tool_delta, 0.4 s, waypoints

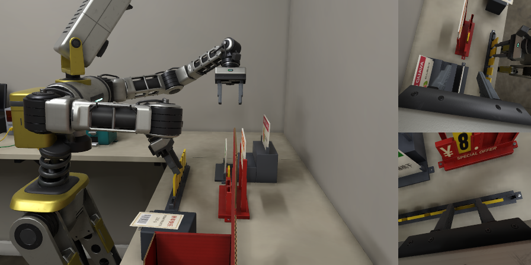R -72 394 1178, 48 87 -3, -7 0 -100, 50. L 111 187 1321, -3 89 -46, -100 0 7, 60. Base. Camera 1331, 0 22 97, 100 0 0

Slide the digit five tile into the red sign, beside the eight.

R496500508 L500500500500500500500 B500500500
